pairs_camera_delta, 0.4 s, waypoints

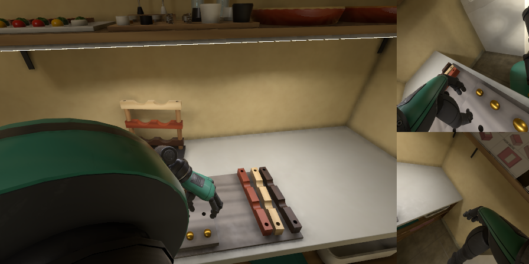R 431 105 180, 1 84 55, 82 -32 47, 96, tips 15 -12 123, 21 106 124, 4 106 125, -13 107 122, -28 104 102. L 12 244 585, 3 83 55, -97 -11 21, 49, tips 14 -15 125, 23 -79 125, 6 -79 126, -10 -40 66, -21 -39 60. Base. Head 56 33. Camera 615, -1 -84 -55

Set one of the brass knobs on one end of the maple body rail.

R: position x=+0 y=+0 z=+0 | L: position x=+13 y=+41 z=-16 rotation rx=-0.2 ry=+7.3 rz=+4.9 grip=+1 thumb thumb_x=+0 thumb_y=+0 thumb_z=+0 index index_x=+0 index_y=+0 index_z=+0 middle middle_x=+0 middle_y=+0 middle_z=+0 ring ring_x=+0 ring_y=+0 ring_z=+0 little little_x=+0 little_y=+0 little_z=+0 | base forward=+0 left=+0 turn_left=+0.0
